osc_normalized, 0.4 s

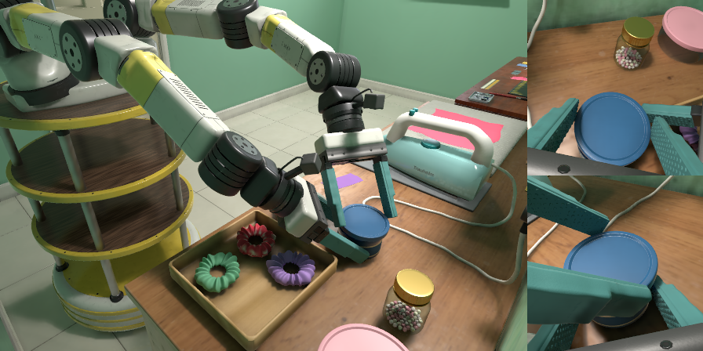R 946 59 18, 53 59 -60, 74 -67 0, 76. L 958 66 71, 58 -35 -73, -52 -86 0, 84. Camera 1147 -380 431, -59 61 -53, 72 69 1

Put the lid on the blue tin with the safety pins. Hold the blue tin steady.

[0.000, 0.000, 0.000, 0.000, 0.000, 0.000, -0.31, -0.016, 0.015, -0.055, 0.000, 0.000, 0.000, -0.27]
